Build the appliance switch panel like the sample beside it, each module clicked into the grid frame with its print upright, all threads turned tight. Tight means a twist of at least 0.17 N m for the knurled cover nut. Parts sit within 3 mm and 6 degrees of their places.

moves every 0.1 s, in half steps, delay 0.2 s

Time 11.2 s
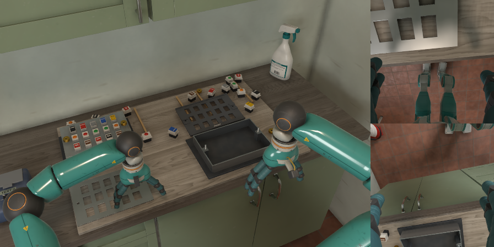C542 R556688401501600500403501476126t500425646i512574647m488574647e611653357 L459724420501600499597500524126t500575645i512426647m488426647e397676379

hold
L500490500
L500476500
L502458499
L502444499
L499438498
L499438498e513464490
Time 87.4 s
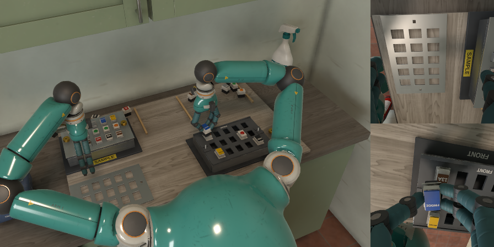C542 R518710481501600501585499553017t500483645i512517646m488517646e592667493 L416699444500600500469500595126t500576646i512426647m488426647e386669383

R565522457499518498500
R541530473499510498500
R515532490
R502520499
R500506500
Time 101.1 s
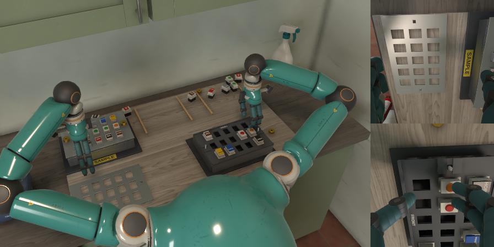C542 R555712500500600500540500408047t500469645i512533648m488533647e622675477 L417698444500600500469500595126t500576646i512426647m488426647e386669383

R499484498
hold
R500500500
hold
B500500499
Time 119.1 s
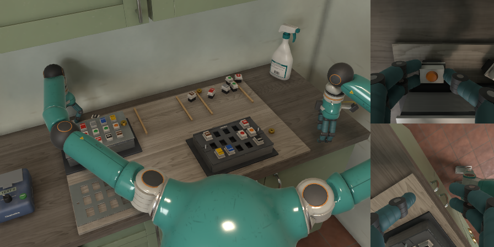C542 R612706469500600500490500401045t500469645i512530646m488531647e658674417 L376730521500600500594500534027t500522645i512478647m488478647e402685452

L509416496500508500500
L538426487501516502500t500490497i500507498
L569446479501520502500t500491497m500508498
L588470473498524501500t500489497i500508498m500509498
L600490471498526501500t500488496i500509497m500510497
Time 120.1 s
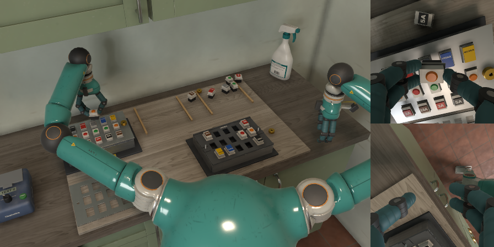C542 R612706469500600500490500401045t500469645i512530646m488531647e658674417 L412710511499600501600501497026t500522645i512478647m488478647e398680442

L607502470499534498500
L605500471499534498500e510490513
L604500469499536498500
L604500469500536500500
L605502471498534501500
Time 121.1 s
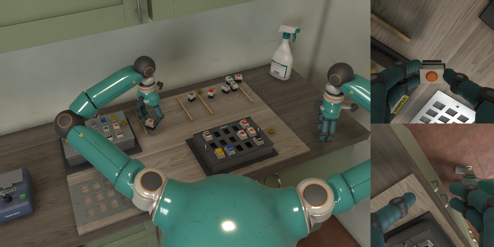C542 R612706469500600500490500401045t500469645i512530646m488531647e658674417 L467711495499600501579501439027t500522645i512478647m488478647e406676454

L605502471499532498500
L603502472499530498500e571482553
L602500470500530500500e576480549
L602498470500528500500e583482546
L602502470500526500500e589486544
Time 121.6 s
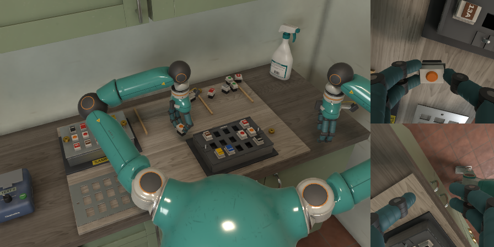C542 R612706469500600500490500401045t500469645i512530646m488531647e658674417 L498711486499600502555502416027t500522645i512478647m488478647e427670472

L595510473500522500500e586490537
L582518478499518498500e574496528
L550528486499510498500
L521532494
L504522499
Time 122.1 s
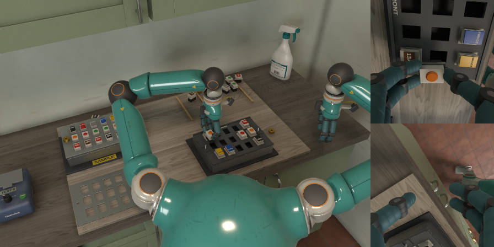C542 R612706469500600500490500401045t500469645i512530646m488531647e658674416 L521714479499600501539502408027t500522645i512478647m488478647e448669481

hold
hold
L500500500
L500500500500502500500
L501498497500506500500
L502498495499510498500
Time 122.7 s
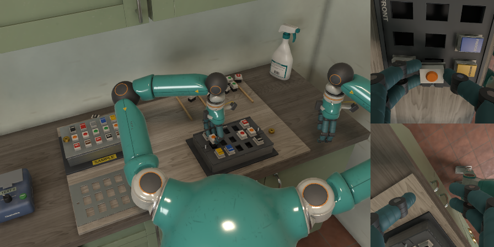C542 R612706469500600500490500401045t500469645i512530646m488531647e658674416 L521717479500600501538501408027t500522645i512478647m488478647e448670482

L501500497497508499500
L500504500
L500506500
L500506500
L500508500
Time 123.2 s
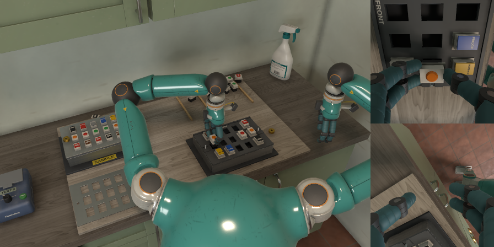C542 R612706469500600500490500401045t500469645i512530646m488531647e658674416 L522718478500600500533500406027t500522645i512478647m488478647e448671482

L500510500
L500508500
hold
hold
hold
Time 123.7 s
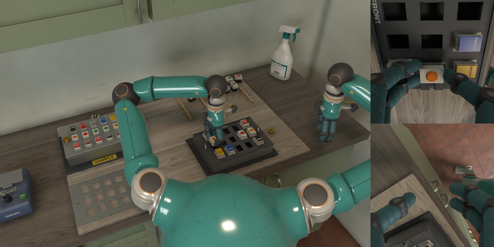C542 R612706469500600500490500401045t500469645i512530646m488531647e658674416 L522719478500600500533500406027t500522645i512478647m488478647e448672483

L500508500t500486495i500510497m500512496
L500516500t500482493i500513495m500515495
L500518500i500514495
L500518500t500486495i500511496m500512496
Lt500495499i500504499m500504499
L500500500t500501500i500499500m500499500
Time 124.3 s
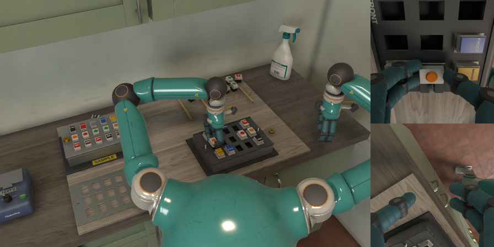C542 R612706469500600500490500401045t500469645i512530646m488531647e658674416 L522722478500600500534500406026t500521645i512478646m488478646e448673483

L500492500t500503500i500497500m500498500
L500484500t500501500i500499500m500499500
L503476490t500501500i500499500m500499500
L504474479t500506500i500494500m500494500
L509484468t500507500m500493500
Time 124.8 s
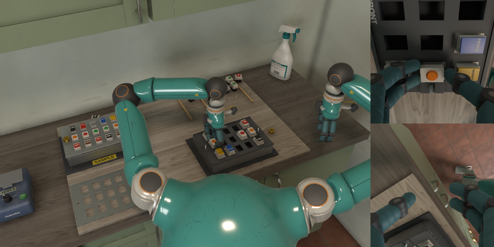C542 R612706469500600500490500401045t500469645i512530646m488531647e658674416 L522720478500600500533500406031t500524645i512476646m488477647e448672483

L511498463e516484496
L507510475t500503500
L502518495
L498526505
L497536508i500499501
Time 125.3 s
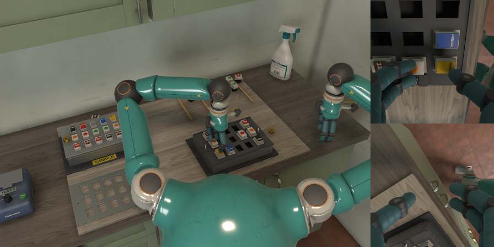C542 R612706469500600500490500401045t500469645i512530646m488531647e658674417 L524718471500600501533501406043t500531645i512470646m488470646e450669482

L497534508i500497501
L499530507i500497502m500497502
L499516503
L499500498t500500502i500496502m500497502
L492486501
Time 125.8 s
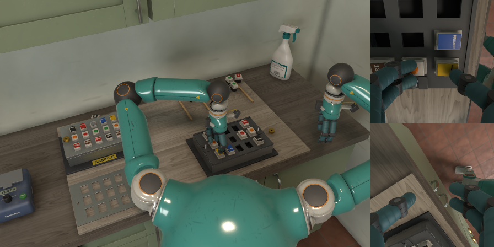C542 R612706468500600500490500401045t500469645i512530646m488531647e658674417 L523720472501600500534500406043t500532644i512471646m488471646e450671483

L478474509501498502500i500499501m500499501
L451476522500492500500t500495499i500506499m500505499
L427488534500486500500t500498499i500503499m500503499e422502473
L413496541500482500500
L408498545500480500500
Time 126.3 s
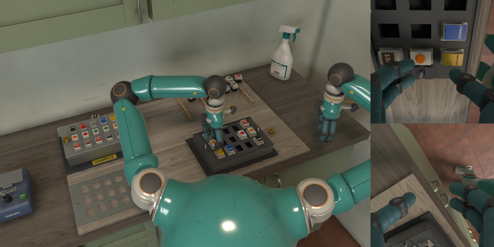C542 R612706469500600500490500401045t500469645i512530646m488531647e658674417 L518716474500600500536500407044t500531646i512470647m488470647e445670481

L406500546500478500500
L406500546501476502500
L406500546501476502500e431514452
L408500544500474500500e439510449
L408500544500474500500e446510451
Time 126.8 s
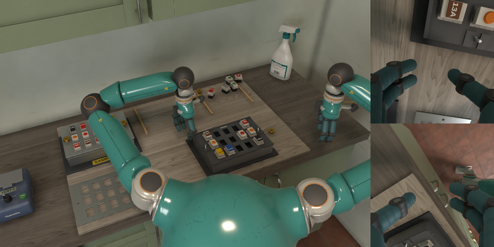C542 R612706469500600500490500401045t500469645i512530646m488531647e658674416 L493715486500600500554500416041t500530645i512471647m488472647e422674470

L406500546501474502500
L406500546501472502500
L408500544500472500500
L406500544500472500500
L408500545501472502500
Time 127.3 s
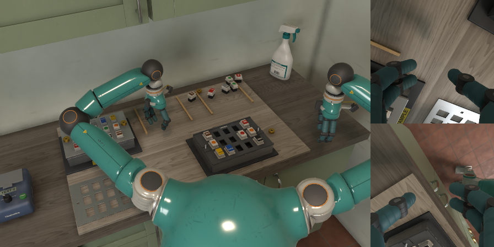C542 R612706469500600500490500401045t500469645i512530646m488531647e658674416 L467715498500600500573500432041t500530645i512471647m488472647e408677458

L408500545501472502500
L408498545500472500500
L406500544500474500500
L408500544503474501500e498496494
L408500545503474501500
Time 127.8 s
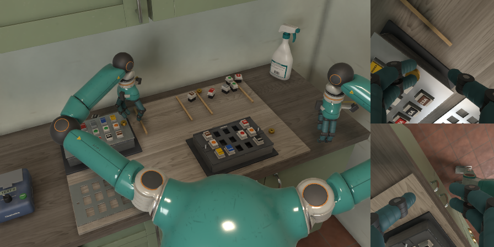C542 R612706469500600500490500401045t500469645i512530646m488531647e658674416 L442715511501600500589499453041t500530645i512471647m488472647e403680451

L408498545501476502500
L408500545500478500500
L410502545500478500500
L418512542501482502500
L432522534501484502500
